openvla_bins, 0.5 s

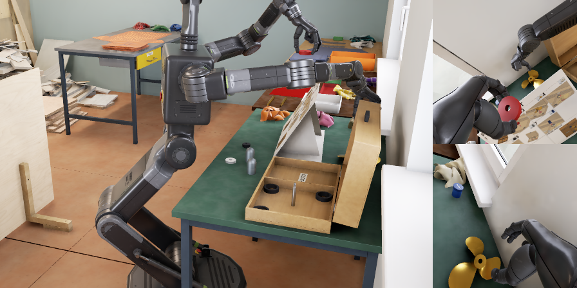R 577 -104 1897, -2 93 36, 92 -13 37, 61, tips 15 9 124, 24 85 126, 6 85 125, -10 40 66, -22 40 60. L 359 -377 1957, -2 94 35, -94 -14 30, 45, tips 16 -17 124, 25 -77 125, 5 -76 125, -10 -43 56, -22 -42 50. Base. Camera 1556, 2 -93 -36

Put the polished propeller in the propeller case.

129 160 141 128 130 129 162 128 128 128 128 128 128 128 128 128 128 128 128 128 128 128 128 128 128 128 128 128 80 127 128 128 127 129 128 129 128 128 128 128 128 128 128 128 128 128 128
